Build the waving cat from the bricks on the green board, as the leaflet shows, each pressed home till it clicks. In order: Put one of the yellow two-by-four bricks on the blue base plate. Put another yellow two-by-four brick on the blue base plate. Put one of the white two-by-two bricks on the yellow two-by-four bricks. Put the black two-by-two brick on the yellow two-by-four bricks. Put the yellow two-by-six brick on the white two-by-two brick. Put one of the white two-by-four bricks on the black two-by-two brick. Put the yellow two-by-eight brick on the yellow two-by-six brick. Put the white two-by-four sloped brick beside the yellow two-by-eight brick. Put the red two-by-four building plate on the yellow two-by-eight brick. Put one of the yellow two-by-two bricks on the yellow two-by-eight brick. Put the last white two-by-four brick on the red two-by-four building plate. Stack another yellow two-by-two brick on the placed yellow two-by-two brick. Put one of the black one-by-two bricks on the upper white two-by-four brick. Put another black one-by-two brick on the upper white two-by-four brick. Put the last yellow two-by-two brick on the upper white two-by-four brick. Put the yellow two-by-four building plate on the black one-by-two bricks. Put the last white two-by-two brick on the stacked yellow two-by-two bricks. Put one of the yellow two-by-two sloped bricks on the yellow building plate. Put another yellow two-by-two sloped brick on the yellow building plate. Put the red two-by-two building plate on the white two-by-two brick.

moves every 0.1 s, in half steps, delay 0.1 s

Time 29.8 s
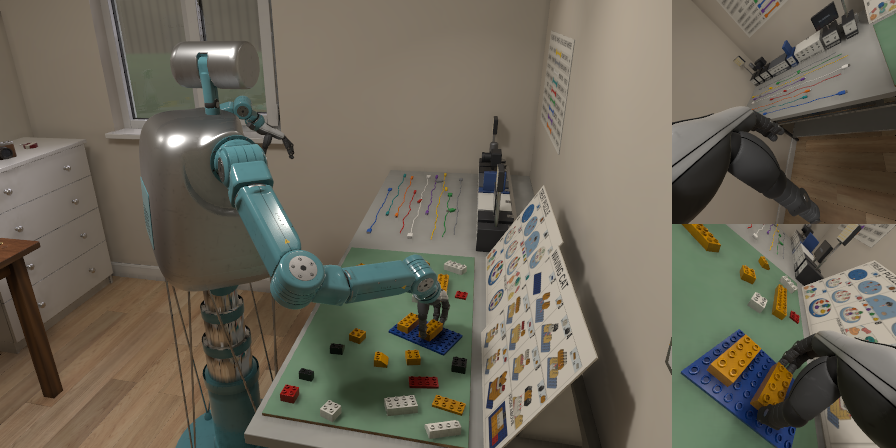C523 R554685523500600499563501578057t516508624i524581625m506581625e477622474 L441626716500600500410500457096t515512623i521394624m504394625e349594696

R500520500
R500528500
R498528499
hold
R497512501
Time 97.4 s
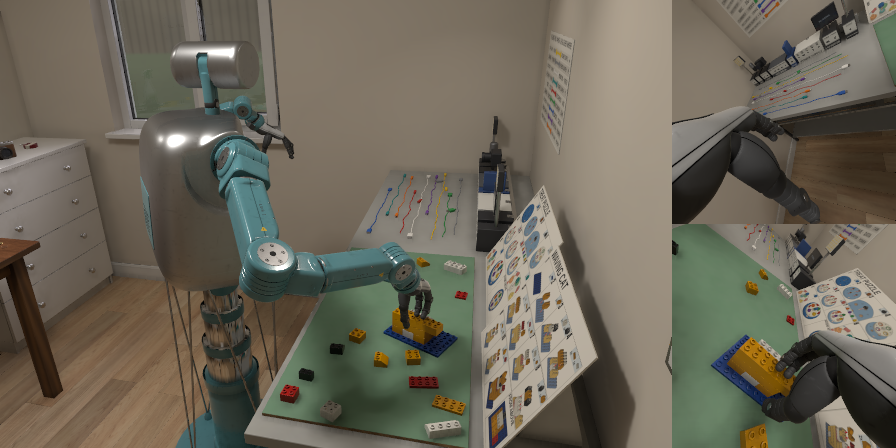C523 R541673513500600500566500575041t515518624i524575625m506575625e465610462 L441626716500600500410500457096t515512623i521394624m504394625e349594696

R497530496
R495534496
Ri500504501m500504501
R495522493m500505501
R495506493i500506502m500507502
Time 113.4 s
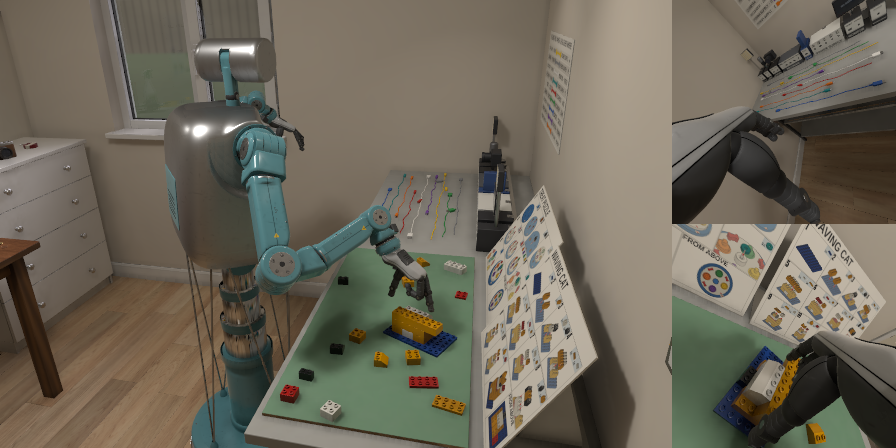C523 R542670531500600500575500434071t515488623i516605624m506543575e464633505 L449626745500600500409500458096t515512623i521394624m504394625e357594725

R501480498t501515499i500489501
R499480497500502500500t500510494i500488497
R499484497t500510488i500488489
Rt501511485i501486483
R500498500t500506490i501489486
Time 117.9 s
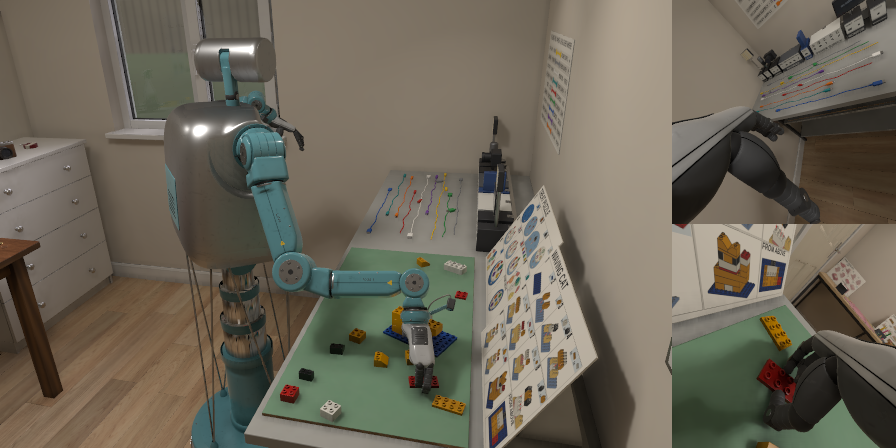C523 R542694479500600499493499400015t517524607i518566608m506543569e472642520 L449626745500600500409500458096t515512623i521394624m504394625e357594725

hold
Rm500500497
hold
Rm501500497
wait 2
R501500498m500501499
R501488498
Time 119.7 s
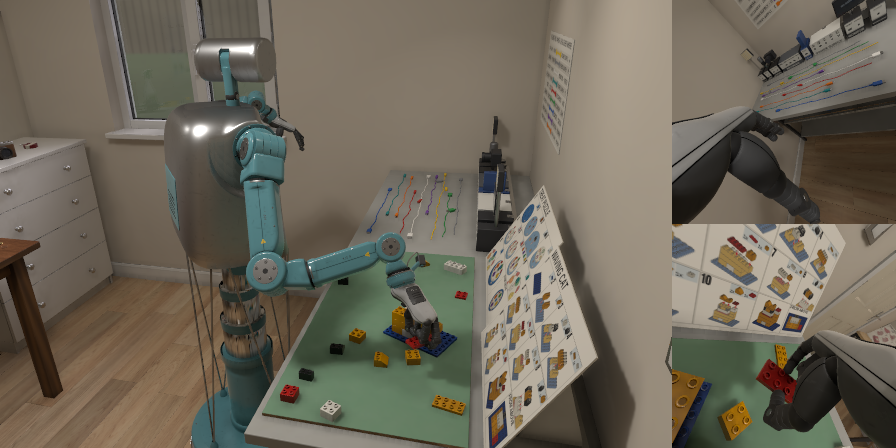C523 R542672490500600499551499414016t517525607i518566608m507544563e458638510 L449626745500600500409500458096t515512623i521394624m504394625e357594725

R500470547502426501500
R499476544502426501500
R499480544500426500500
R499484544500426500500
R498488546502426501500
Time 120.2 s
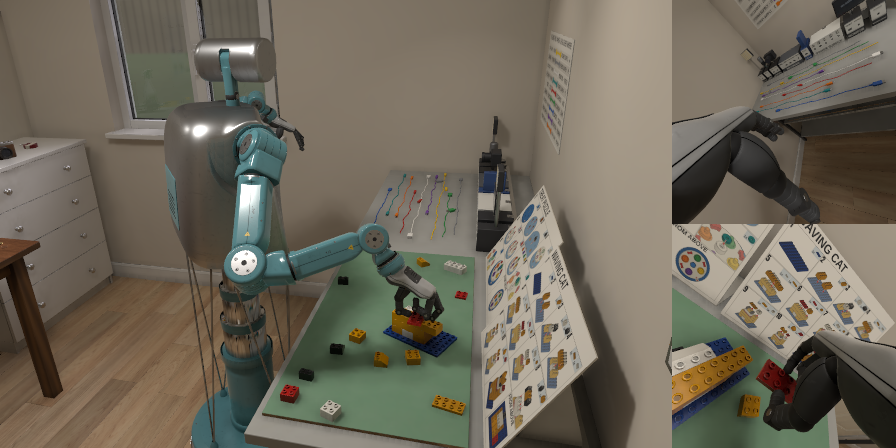C523 R542665502500600498593500464016t517525607i518566608m507544563e448630502 L449626745500600500409500458096t515512623i521394624m504394625e357594725

R501492545502426501500
R501498545502426501500
R499502544502426501500
R498506546502428501500
R500512542502432501500
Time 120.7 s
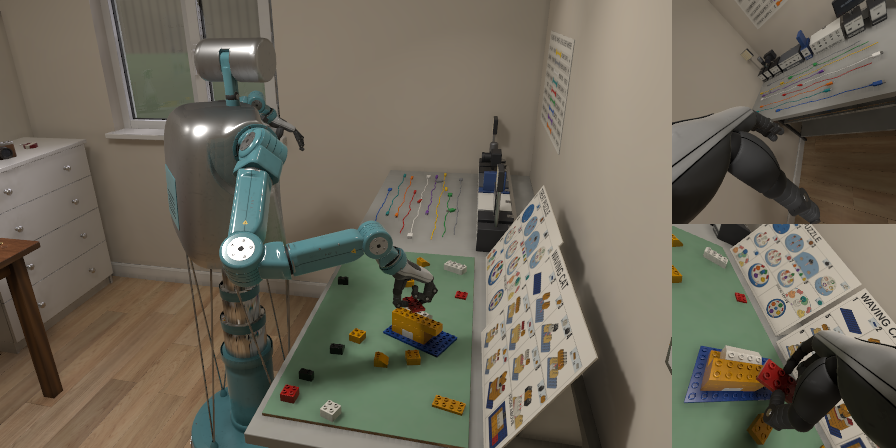C523 R541664514500600499595501530016t517525607i518566608m507544563e448620494 L449626745500600500409500458096t515512623i521394624m504394625e357594725

R500514538502436501500
R499516530500448500500
R498518523500462500500
R498522517500474500500
R501526512502482501500
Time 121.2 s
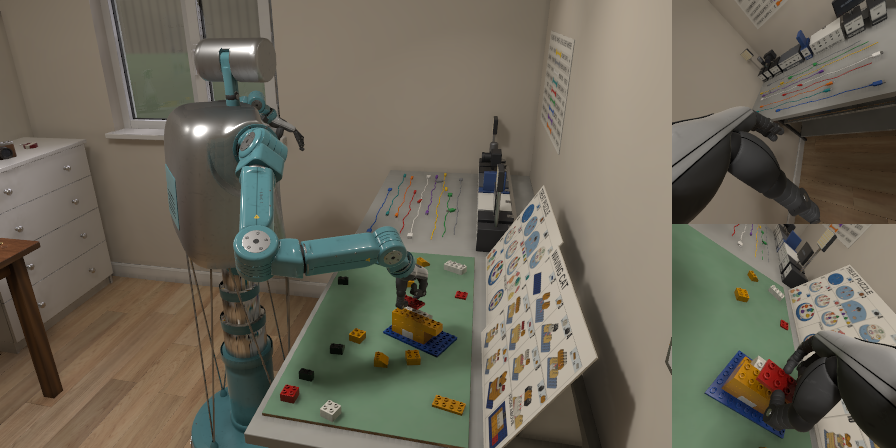C523 R541669522500600499571501571016t517525607i518566608m507544563e456616491 L449626745500600500409500458096t515512623i521394624m504394625e357594725

R499530506502488501500
R499530502500494500500e506502501
R499520502
hold
R500500500
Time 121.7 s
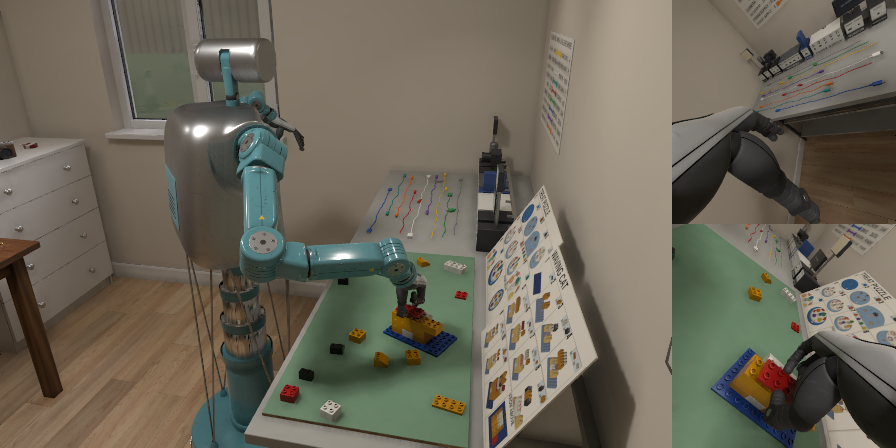C523 R541674523500600499566501575016t517525607i518566608m507544563e458616491 L449626745500600500409500458096t515512623i521394624m504394625e357594725

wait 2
R504500500503502504500
R507500499506506505500
R505504498
R501510498
R500510500
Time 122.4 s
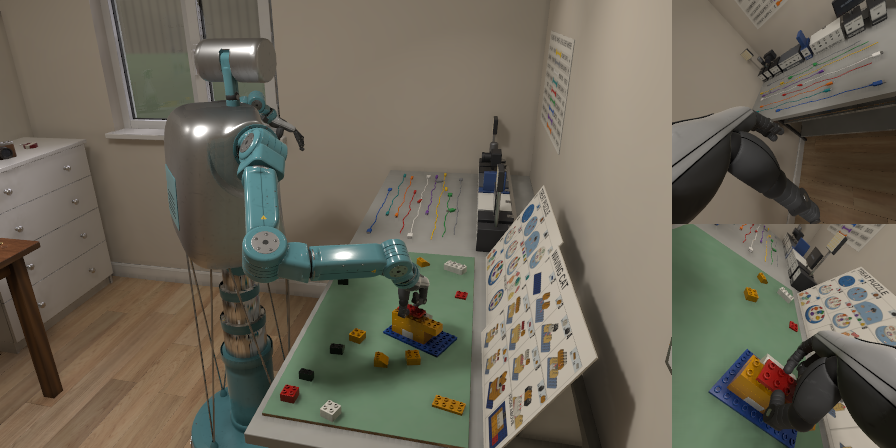C523 R542675523497600502568500573016t517525607i518566608m507544563e459617492 L449626745500600500409500458096t515512623i521394624m504394625e357594725

R500508500
R500506500
R500506500
R500506500
R500508500
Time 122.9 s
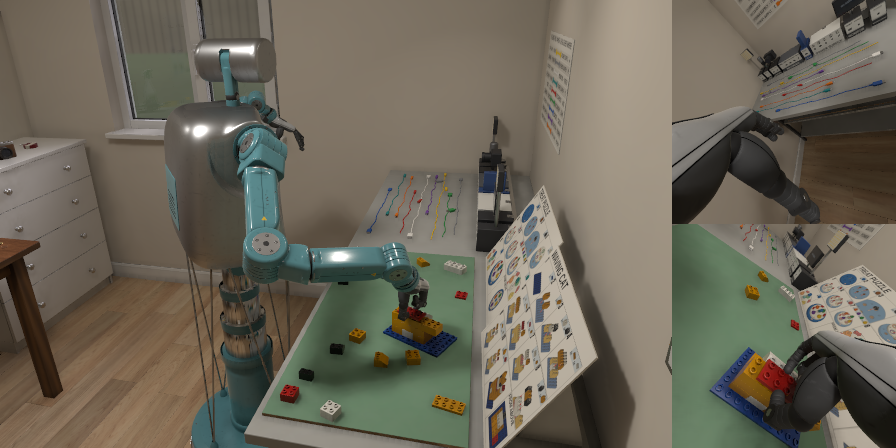C523 R542677523498600502568500573016t517525607i518566608m507544563e459617492 L449626745500600500409500458096t515512623i521394624m504394625e357594725

R500508500499500502500
R500508500
hold
Rt500515493i502486494m500501500
R500506500
R500504500
hold
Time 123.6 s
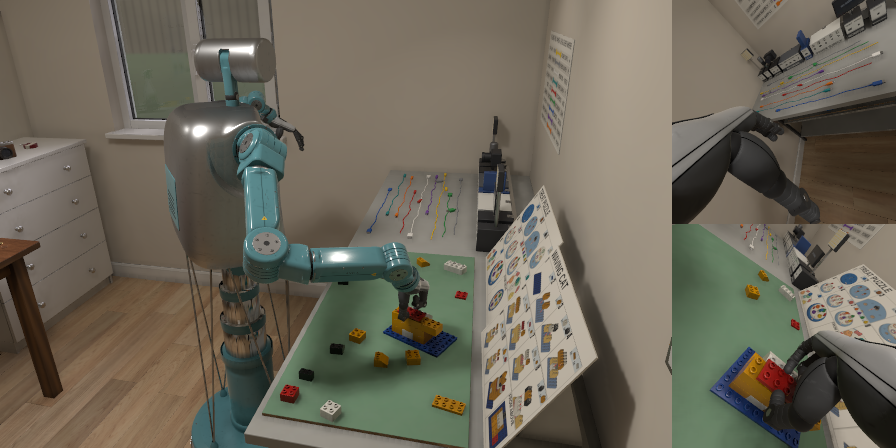C523 R542677523497600502568501573016t517525607i518566608m507545563e460617492 L449626745500600500409500458096t515512623i521394624m504394625e357594725

hold
R500502500t500508497i501492497
R500500500t501500500i500499500
Rt500499500i500501500
Rt500498500i500502500
Rt499497500i500503500
R500496500t499497500i500503500
R500486500t499496500i499507500m500499504
R498476499t500498499i499505499m500498507
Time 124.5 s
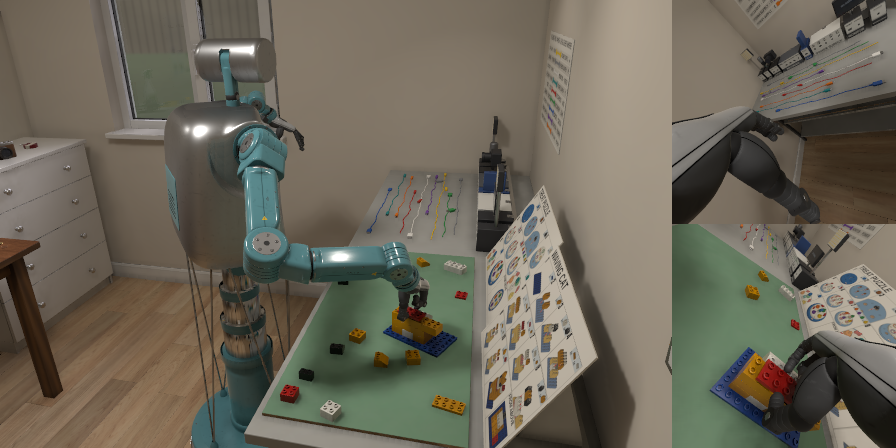C523 R542675523497600502568501573022t516520607i518571608m507545564e460617492 L449626745500600500409500458096t515512623i521394624m504394625e357594725

R489480490498498499500t500500499i499503500m500498507
R483490481497498496500i499500500m499499507
R476500475497498496500
R478504476497496496500m500501503
R486512484
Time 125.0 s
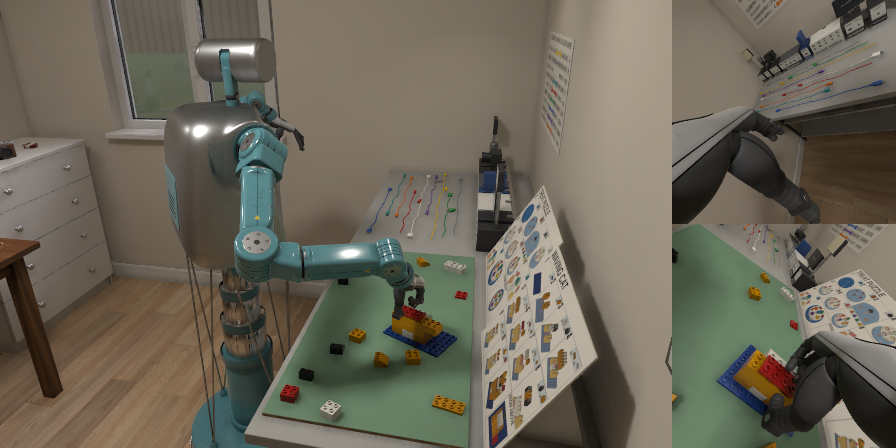C523 R538673519499600500567501574023t517520606i517574608m506543573e455616491 L449626745500600500409500458096t515512623i521394624m504394625e357594725

R495520493m500500501
R498526499
R498530499
R496536498
R496538498i499503504
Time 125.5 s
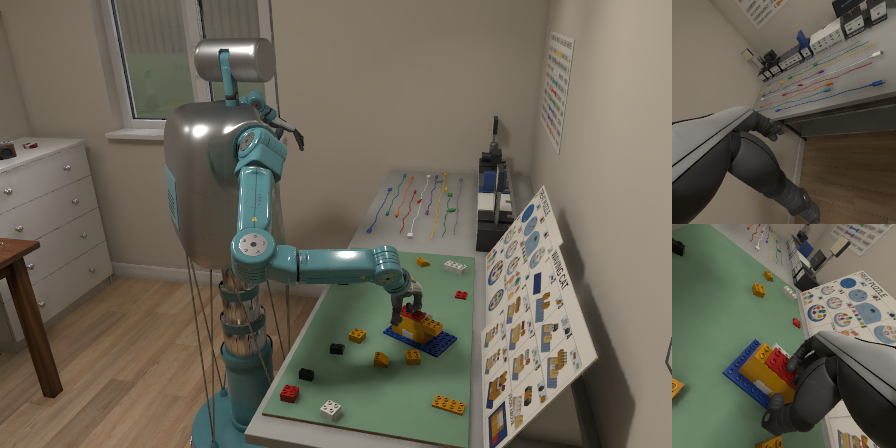C523 R538676518501600500567499575022t517520606i517571604m506543574e454618492 L448626745500600500409500458096t515512623i521394624m504394625e357594725

R495536497i499504505
R492530494i498505507
R492514494i498507509
R492498494i498508509
R493488497i498508509
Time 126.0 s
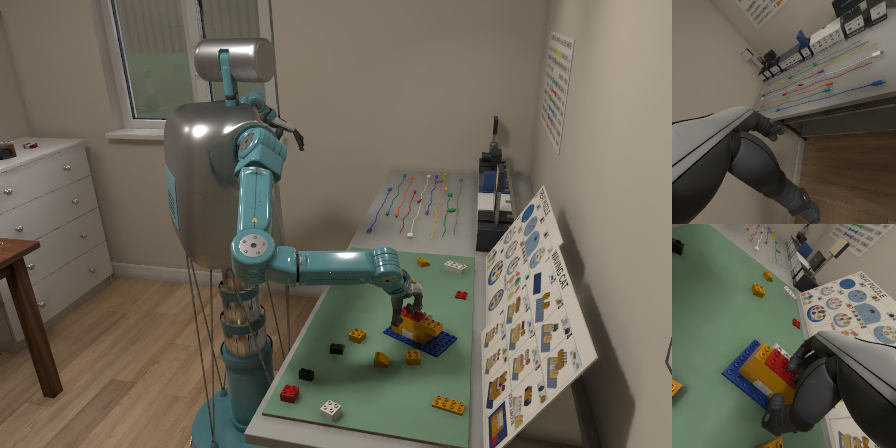C523 R537676518501600500566499575022t516520606i517572606m506543574e453618492 L449626745500600500409500458096t515512623i521394624m504394625e357594725

R496484498i498507506
R500488500
Ri501497497
Ri501495496
Ri501496496
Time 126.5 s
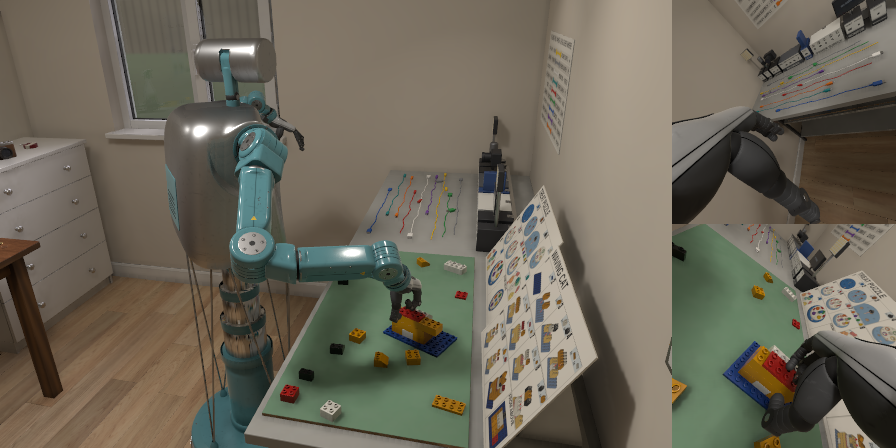C523 R537673518500600499567501575024t517520606i516576610m506543574e453617491 L449626745500600500409500458096t515512623i521394624m504394625e357594725

hold
R500494500
R500484500
R500478500
R502478501
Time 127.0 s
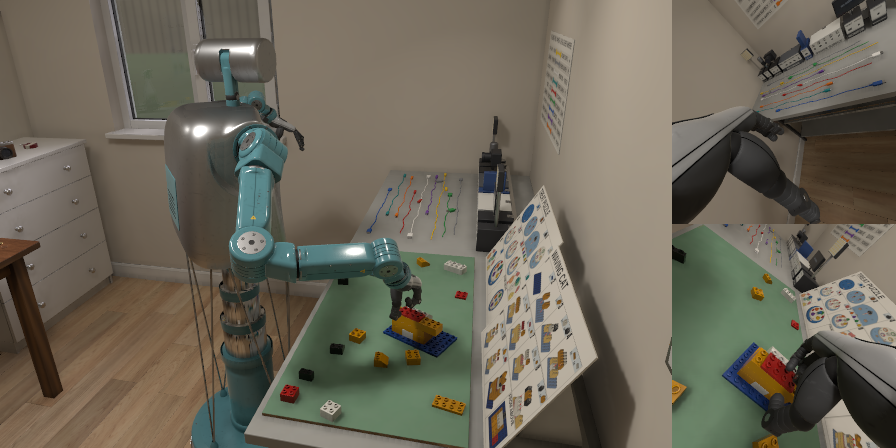C523 R537671518500600499567501575023t517520606i516574608m506543574e453616491 L449626745500600500409500458096t515512623i521394624m504394625e357594725

R502482501
hold
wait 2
Rt500500501i500501502m500500501
Rt501495508i500507510m500501511
Rt503485516i501519517m499513534
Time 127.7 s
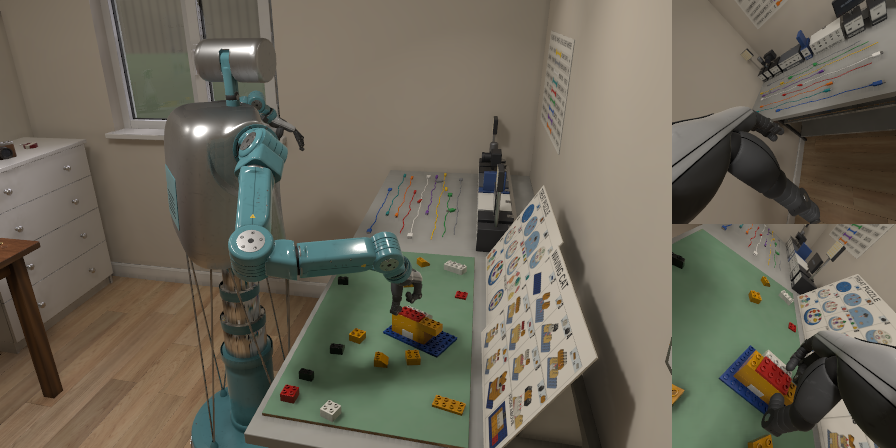C523 R537668518499600499567501575023t516520607i516574608m506543574e453615491 L449626745500600500409500458096t515512623i521394624m504394625e357594725

Rt499474515i505527513m499544547
Rt499474508i506520506m501558537
Rt498482501i505512500m501549516
Rt498492499i504504500m501526502
Ri502502500
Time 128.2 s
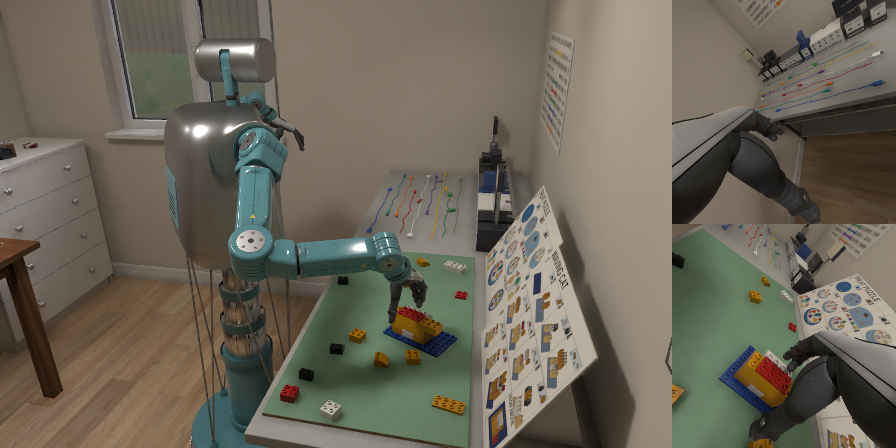C523 R537668518500600499567501575094t517491624i522604625m506597626e453615491 L449626745500600500409500458096t515512623i521394624m504394625e357594725

Rt499499500
hold
hold
hold
R495494511500496500500t500505501i500492501m500494500
R490486526500492500500t500511501i500486501m500489500e498490495
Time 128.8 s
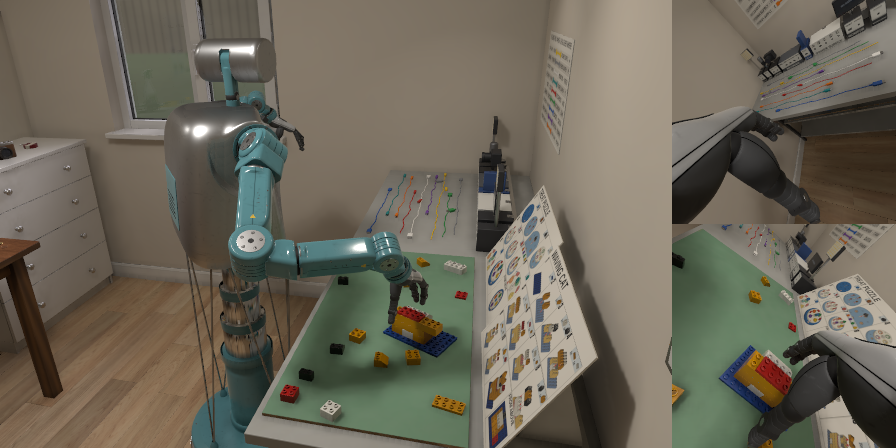C523 R537668518500600499566501575096t515488623i524605624m506606625e453615491 L449626745500600500409500458096t515512623i521394624m504394625e357594725

R484486541500488500500t500511501i500486501m500488500
R482490556500484500500t500512500i500489500m500488500
R478500578502478501500t500512500i500489500m500488500
R477508598502472501500t500512500i500489500m501488500
R481516613500466500500t500512500i500495500m501489500
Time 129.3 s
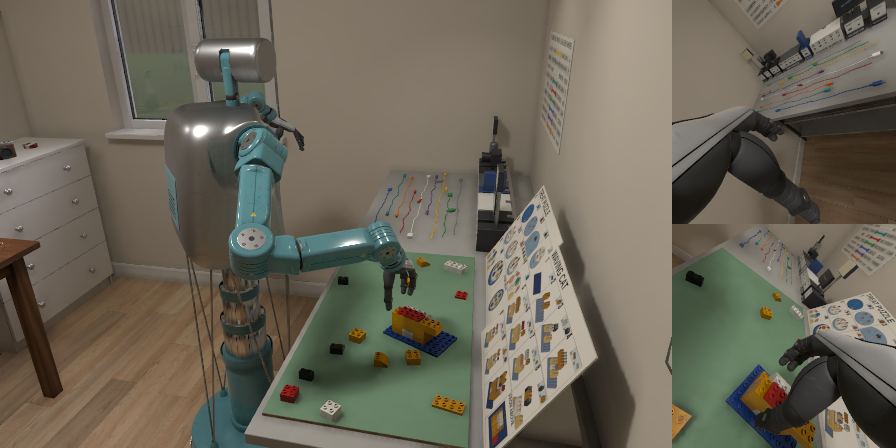C523 R533666530499600499557501582068t515504624i523586626m506589625e454614490 L449626745500600500409500458096t515512623i521394624m504394625e357594725

R490520622500462500500t500507500i500498500m500497500
R504522624502460501500t500499500i500498500m500499500
R516522619502462501500t500502500i500497500m500498500
R527520604503464499500t500509499i500495499m500494499e595524546
R535518593503466499500t500501500i500498500m500499500e576558568
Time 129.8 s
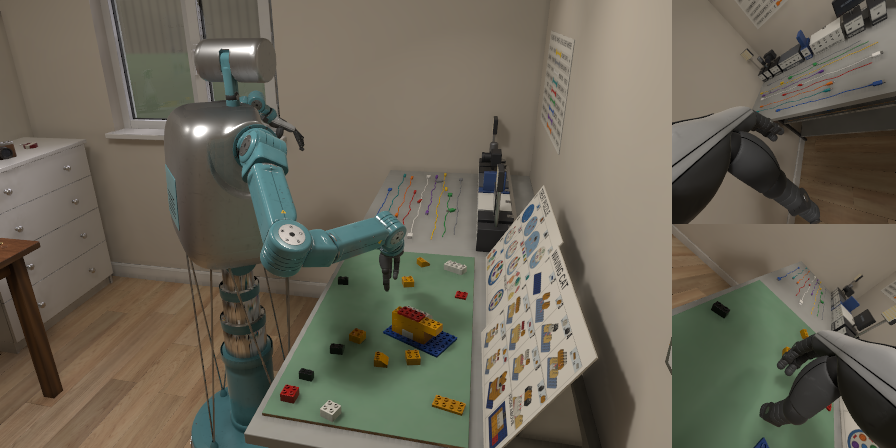C523 R532671561499600499527501596051t515513624i523579626m507580625e474613493 L449626745500600500409500458096t515512623i521394624m504394625e357594725

R540518586503470499500t500504500i500497500m500498500
R543518581501472498500t500498500i500501500m500501500
R545516568501476498500t500499500
R540516555500480500500
R534516541500484500500
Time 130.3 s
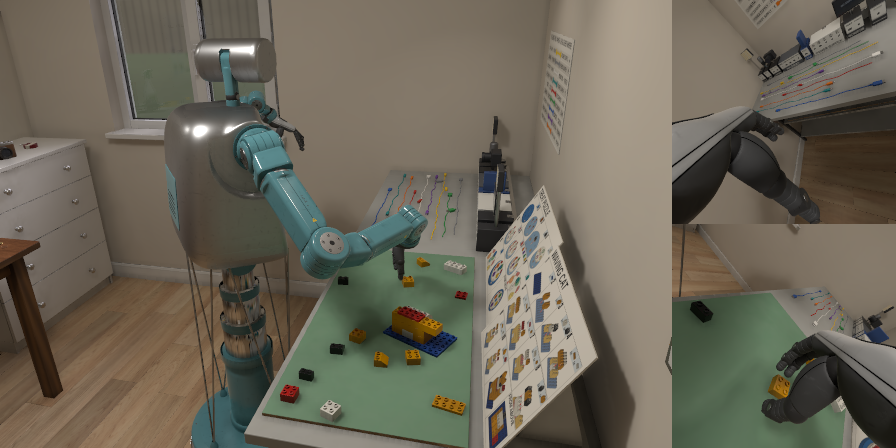C523 R543676584500600500499500600045t515517624i523577625m507577625e494628516 L449626745500600500409500458096t515512623i521394624m504394625e357594725

R525514530500488500500
R517510519501492498500
hold
hold
R500500500
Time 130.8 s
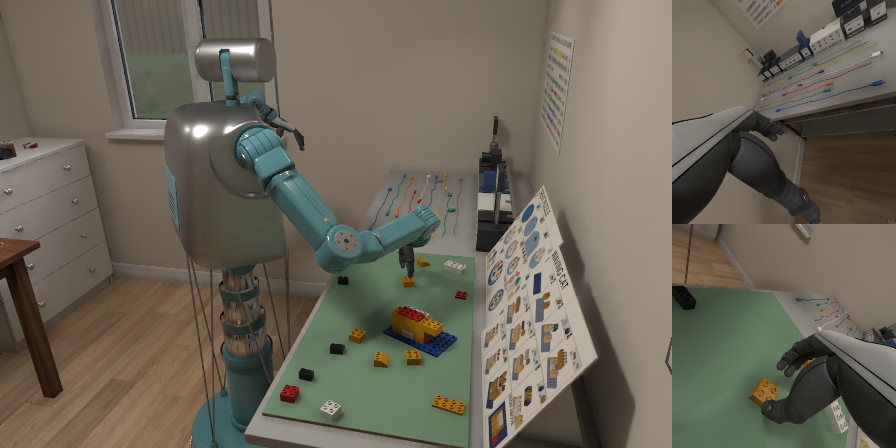C523 R548679590500600500490500600046t515517624i523577625m507578625e498629522 L449626745500600500409500458096t515512623i521394624m504394625e357594725

hold
R502502501
R503514499
R503530499500502500500
R501538498
R501536498t500502500i500498500m500499500
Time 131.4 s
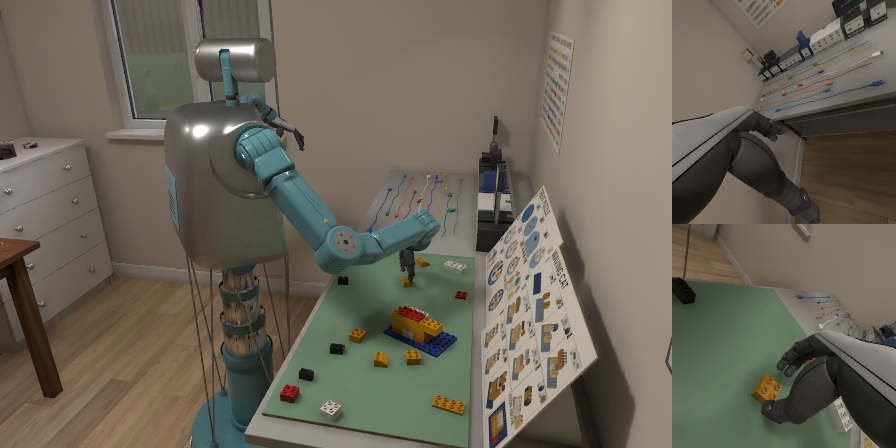C523 R548683589500600500491500600046t515517624i523577625m507578625e497630523 L449626745500600500409500458096t515512623i521394624m504394625e357594725

R500524500t500505500i500496500m500496500
R500512500i500496500
Rt500504500i500496500m500496500
Rt500504500i500496500m500496500
Ri500496500m500496500
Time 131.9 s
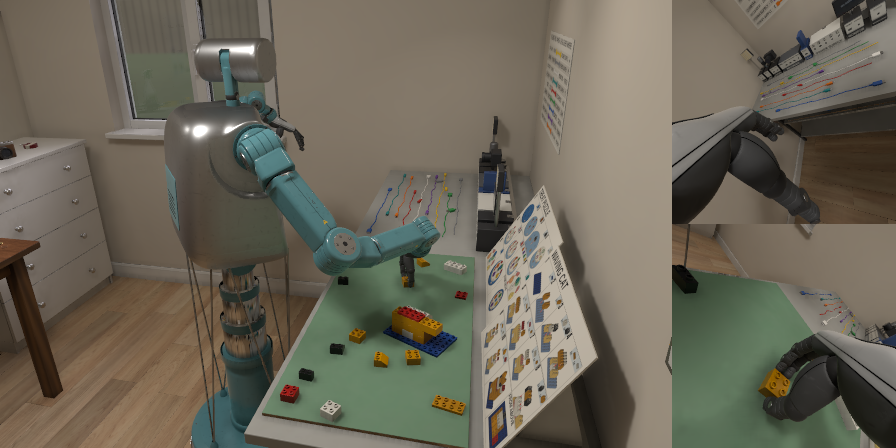C523 R548687589500600500491500600036t515521624i523573625m507573625e497632524 L449626745500600500409500458096t515512623i521394624m504394625e357594725

Rt500504500i500496500m500496500
Rt500504500i500496500m500496500
R500498500t500504500i500496500m500496500
R501488498t500503499i500499500m500499500
R500474496t501513497i499495499m500495499
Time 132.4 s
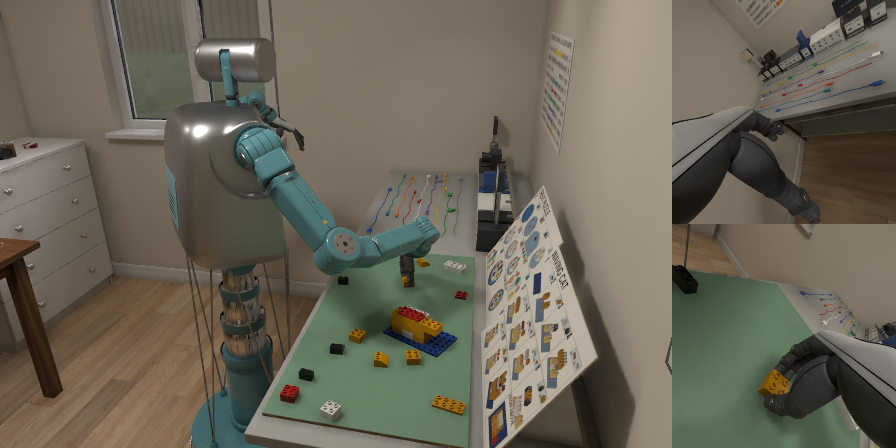C523 R548687589500600500491500600029t515524625i524568625m507568625e497632524 L449626745500600500409500458096t515512623i521394624m504394625e357594725

R500464491500502500500t502523493i499490497m499491496
R501464485499506502500t502526491i499487496m499488495
R501464474500508500500
R501464465502510501500t502526491i498486496m500487495
R504458446502516501500
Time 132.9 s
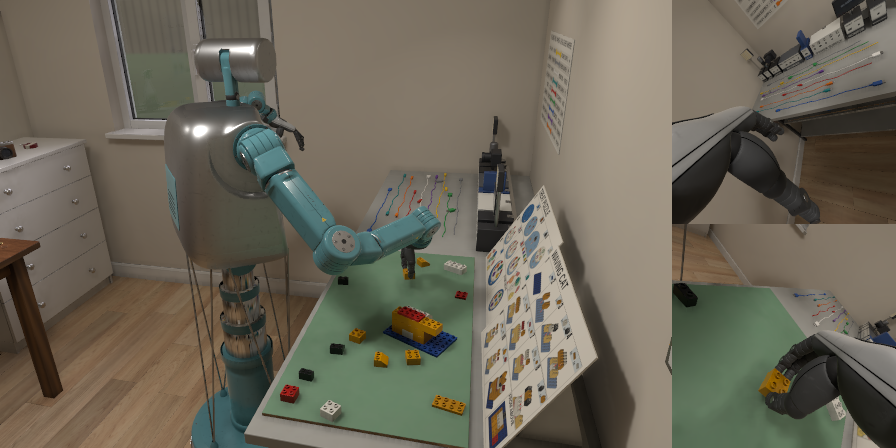C523 R548678585500600500496500600026t515527624i524568625m506568625e497629520 L449626745500600500409500458096t515512623i521394624m504394625e357594725

R505452429500522500500
R506448410500528500500
R507450399499532502500
R507454390499534502500
R508460388500534500500e449448440
